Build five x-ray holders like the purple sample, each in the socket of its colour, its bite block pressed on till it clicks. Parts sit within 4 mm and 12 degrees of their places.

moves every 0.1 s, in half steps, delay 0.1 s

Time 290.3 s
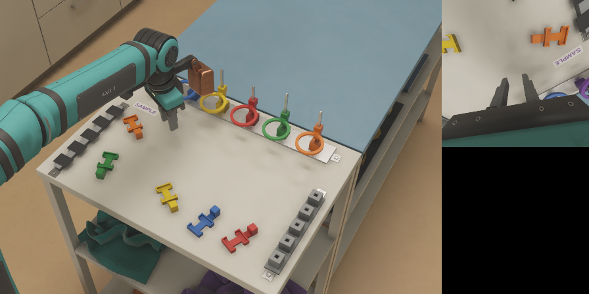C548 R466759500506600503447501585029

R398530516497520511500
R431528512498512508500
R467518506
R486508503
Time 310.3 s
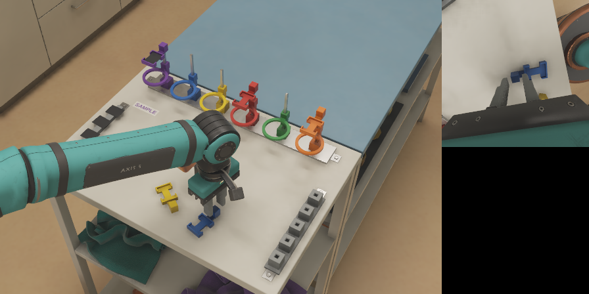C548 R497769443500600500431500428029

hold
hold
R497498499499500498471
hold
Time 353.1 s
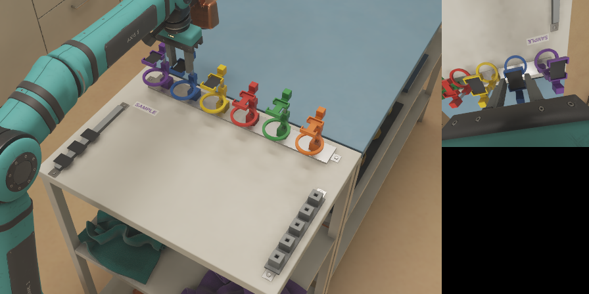C548 R477738528503600504415500552038

R499494498
R499480498
R495466496502502499500
R480456488502508499500
R458460477500520500500
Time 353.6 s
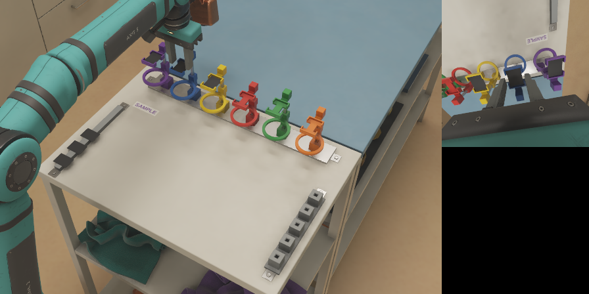C548 R476735528503600505415500552038

R426486463499546503500
R397516451499572503500
R378550443497592504500
R373568441497600504500
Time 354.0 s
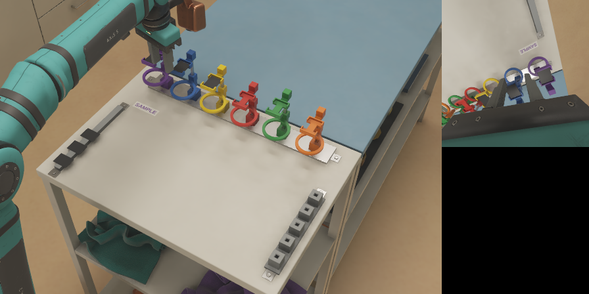C548 R463734522503600504434500575038

R374582443497602504500
R377586444499602503500
R377588444500602504500
R381588443500602504500
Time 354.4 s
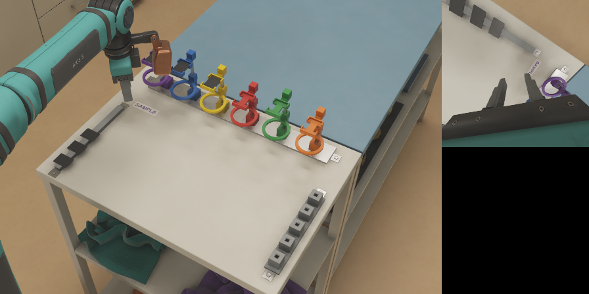C548 R441748513503600500490500599038

R388586449500596504500
R401580455500584504500
R427566466502558504500
R454548477501532502500
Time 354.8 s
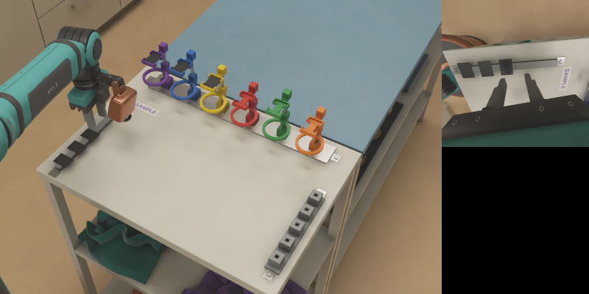C548 R422763504501600500544500590038

R480526488
hold
R499500498
hold
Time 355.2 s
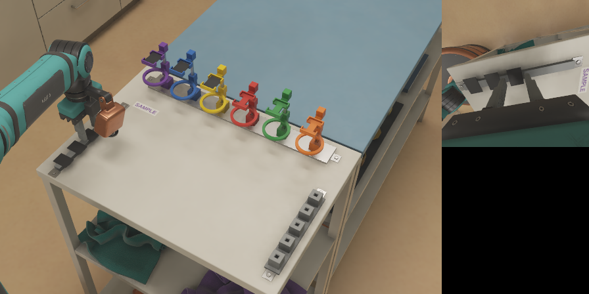C548 R418769502501600500552500585038

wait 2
R501502497
R501510497
R499516498
R499516498501502502500
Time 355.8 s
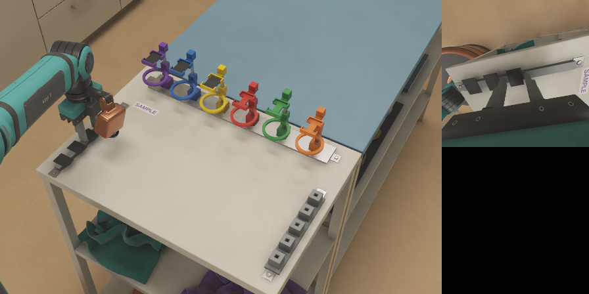C548 R418770502501600500552500586038

hold
hold
hold
R501502497500500500490
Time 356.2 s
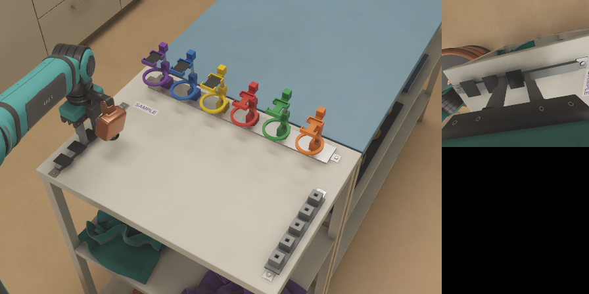C548 R418771502500600500553500585038

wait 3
R499502498500500500497
hold
hold
R505486497500498500500
R517470498500494500500
R547444500503480501500
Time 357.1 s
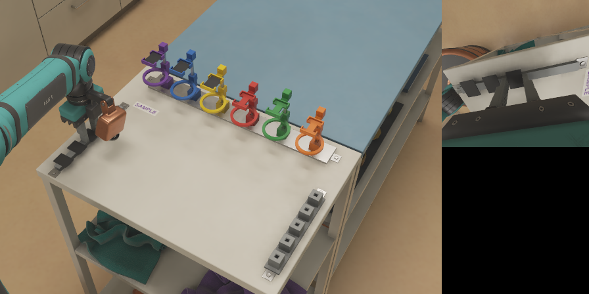C548 R419771502500600500552500585030

R580428500505462502500
R613420503506446503500
R631422502507436505500
R638426503507432505500
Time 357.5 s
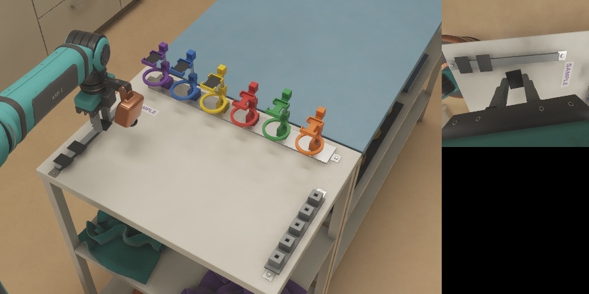C548 R430761503498600502535499593030

R640428502508430507500
R639426500506430506500
R641426501504430507500
R641428501504430507500
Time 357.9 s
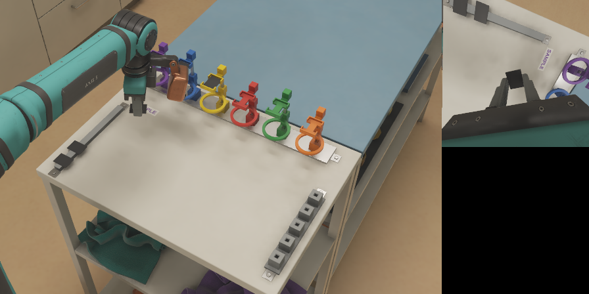C548 R454748504492600504495495600030

R641432501503432510500
R645440499502432508500
R647450498500432509500
R651468498500430509500
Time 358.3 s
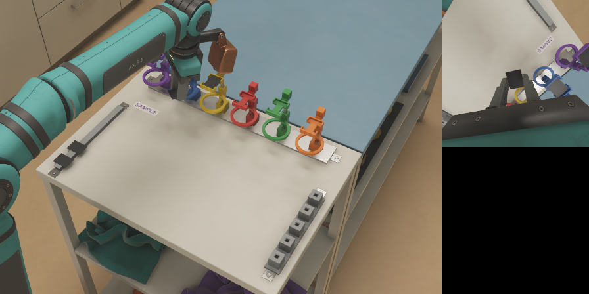C548 R482735504485599501450491586030

R651488498498432510500
R635512498498440508500
R610532498498452505500
R569540497499470503500
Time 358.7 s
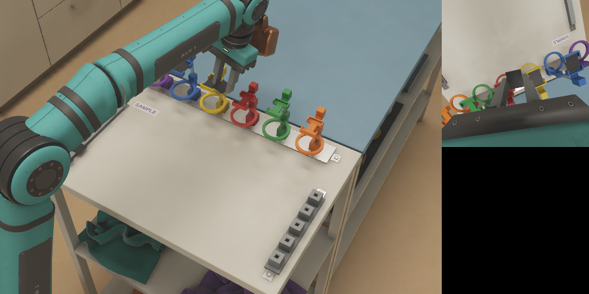C548 R508734504480598494422488561030

R535540497
R511526499
hold
hold
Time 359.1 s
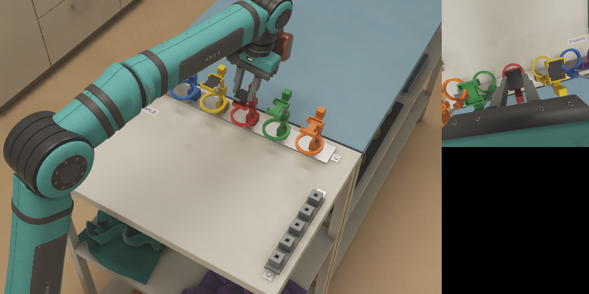C548 R514740504480598492416487553030

hold
hold
hold
R497498499
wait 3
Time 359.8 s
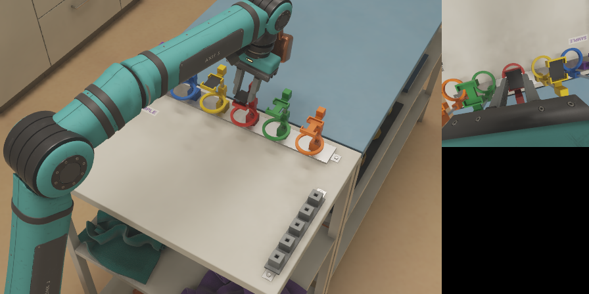C548 R514740504480598492416488553030

R499498498
R499502498504500498500
R499508498506502494500
R502508499
R504506498502500492500
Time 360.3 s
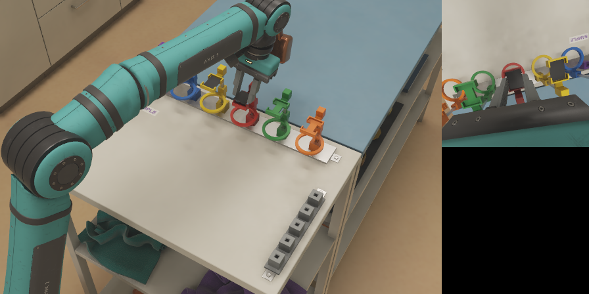C548 R514742505482598494416488554030

R504506500500498484500
R503506501501496477500
R498504501512498471500
R498506501522500473500
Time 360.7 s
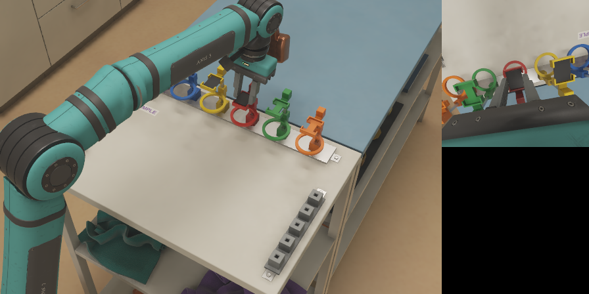C548 R515743505493600495415497552030

R499504498524500478500
R499502498516500487500
hold
hold
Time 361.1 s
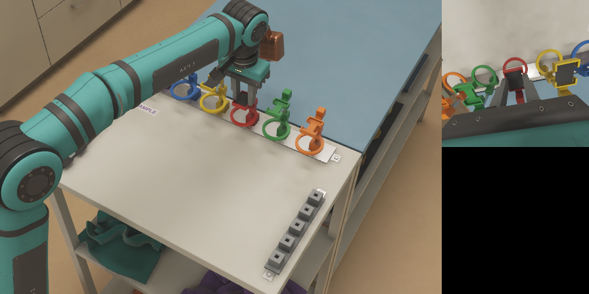C548 R515744505503600506415500552030

hold
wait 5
R499498498500500500508
hold
hold
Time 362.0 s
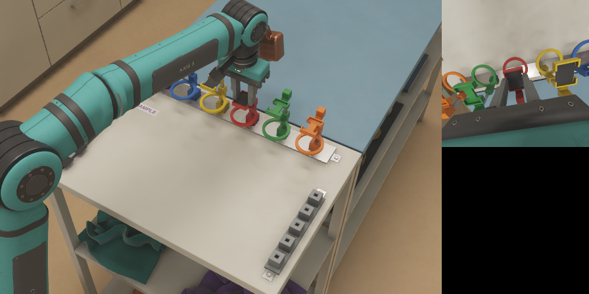C548 R515744505503600506415500552036

hold
R497494499
R495480498
R485464497500504500500
R452448492500516500500
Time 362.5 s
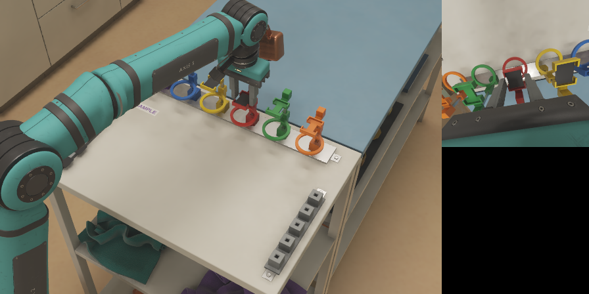C548 R515743505503600505415500552038

R415446486500534500500
R377458482498550501500
R353478479499562503500
R343504478499566503500
